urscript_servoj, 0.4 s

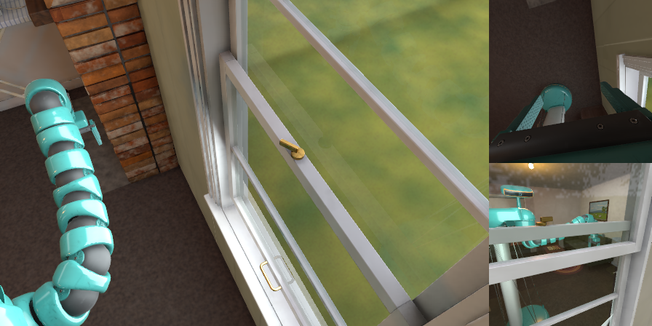R joints 82 37 -36 6 22 -39 0, 645 -407 1189, 0 0 -100, 0 -100 0, 110. Torso joints 769. Camera -237 -552 2115, 53 -25 -81, -44 -90 -1
servoj([1.4253, 0.6424, -0.6295, 0.1037, 0.3855, -0.6886, 0.0050])
rq_move(0)
set_torso([0.769])

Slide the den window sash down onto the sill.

servoj([1.4529, 0.6331, -0.6298, 0.1154, 0.3848, -0.6933, 0.0021])
rq_move(93)
